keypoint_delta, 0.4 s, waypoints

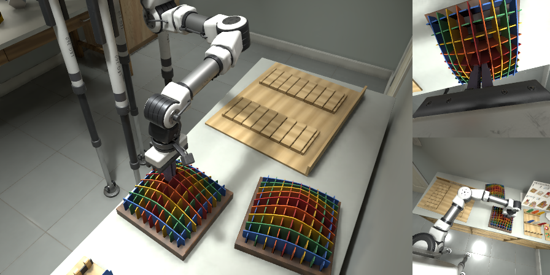R -94 676 555, 0 100 0, -58 0 -81, 5. Base. Camera 1631, 0 69 72, 100 -1 0

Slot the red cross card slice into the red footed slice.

R500490500503501504498501496 B500500500
